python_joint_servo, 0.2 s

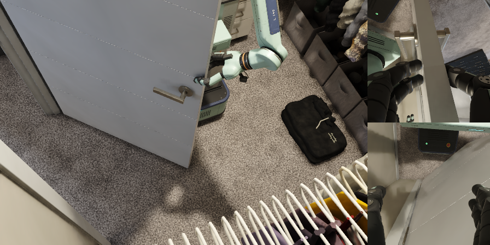R joints -35 6 3 100 -49 105 -83, 401 -96 1221, 0 0 -100, 0 100 0, 152, tips 0 -92 177, 15 90 178, -15 90 178. L joints 42 -19 -60 129 -7 96 86, 114 453 1056, 64 -43 -63, 63 77 11, 32, tips 0 34 176, 15 -20 178, -15 -20 177. Torso joints 485. Camera 507 1096 2197, -20 -38 -90, -92 38 5
right.servo_j([-0.606, 0.099, 0.052, 1.745, -0.860, 1.839, -1.446])
right.gripper.move(0.152)
right.move_thumb(0.000, -0.092, 0.177)
right.move_index(0.015, 0.090, 0.178)
right.move_middle(-0.015, 0.090, 0.178)
left.servo_j([0.736, -0.329, -1.040, 2.258, -0.121, 1.671, 1.500])
left.gripper.move(0.032)
left.move_thumb(0.000, 0.034, 0.176)
left.move_index(0.015, -0.020, 0.178)
left.move_middle(-0.015, -0.020, 0.177)
torso.move(0.485)

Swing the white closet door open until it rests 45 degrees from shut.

left.servo_j([0.720, -0.312, -1.072, 2.232, -0.127, 1.692, 1.476])
left.gripper.move(0.033)
left.move_thumb(0.000, 0.035, 0.176)
left.move_index(0.015, -0.021, 0.177)
left.move_middle(-0.015, -0.021, 0.177)
